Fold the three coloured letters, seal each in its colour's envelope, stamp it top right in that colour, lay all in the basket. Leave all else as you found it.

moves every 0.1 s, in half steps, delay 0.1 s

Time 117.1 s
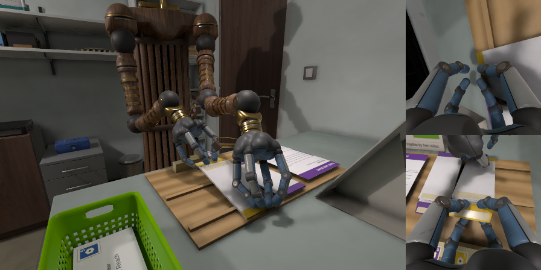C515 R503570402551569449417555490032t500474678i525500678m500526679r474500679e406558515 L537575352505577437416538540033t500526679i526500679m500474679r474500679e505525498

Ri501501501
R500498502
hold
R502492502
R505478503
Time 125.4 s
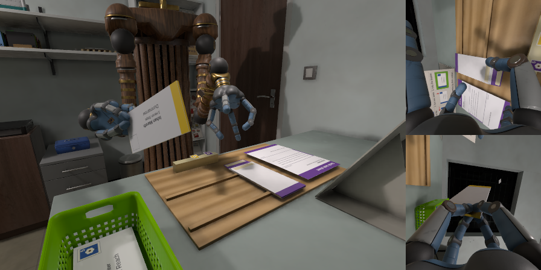C515 R448528380576490436457418463006t500487676i511498676m498512676r488502676e393561527 L526547415517580443405528511066t500550679i646500658m500464667r354500658e497552537

R487496498450506536500t498527480 L456510525509476515500t500489489m500504498
R489496498450508536500t498527480r538482466 L458512524511472514500t500489487m500502499
R494496499452508536500t498527480 L457514520511470516500t500492496i499500500m500506498r501500500
R496496501452508538500t498527480m509461467 L459516518511472516500t500493500i497500503m500514492r503500503
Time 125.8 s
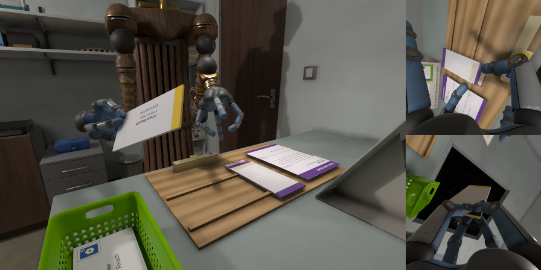C515 R445528379576486437482402500006t500487677i511498676m498512676r488502676e393561526 L516550420519586452402517492046t500534665i646500658m500469663r354500658e493552537

R498496502452508538500t498527480 L464516515511472514500t500503503i500500499m500499500r500500499e472488483
R500498502452508538500t498527480r538481466 L468516512511474514500t500501496m500496502
R500498502452508538500t498527480 L469516510511476514500t500500496
R503498504452508538500t498527480 L475516509510476512500t500496496i499500502m500506497r501500502
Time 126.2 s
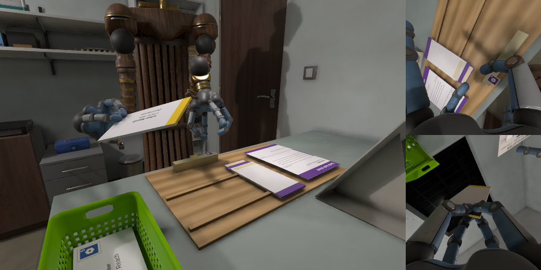C515 R444528379576486437512407536006t500487677i511497676m498512676r488501676e393560525 L508554423518591464404508472042t500533665i645500658m500471662r355500658e488550534

R503498504458508534500t498527480 L481516506508478511500t500501500i501500500m500499501r499500500
R503498504465508529500t497527480 L483514505506482509500t500499500m500498501
R501498504477504519500t497527480r538480466 L483512505505484507500
R500498502489502508500t497527480 L485512505505486507500t500499500
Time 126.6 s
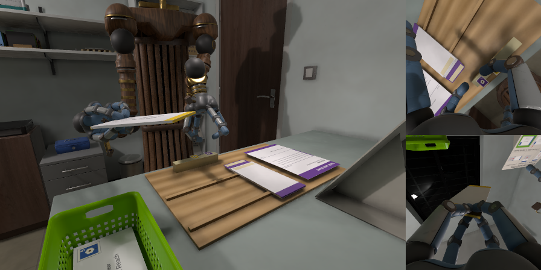C515 R444528379576486437536428559006t500487677i511497676m498512676r488501676e393560525 L504558424516595472410503457041t500531663i646500658m500471662r354500658e484548532

Rt497527479 L486512503505490505500
Rt497527479m510462467 L488510502503492504500
Rt497527479 L489512504
Rt497527479 L489512504500498502500
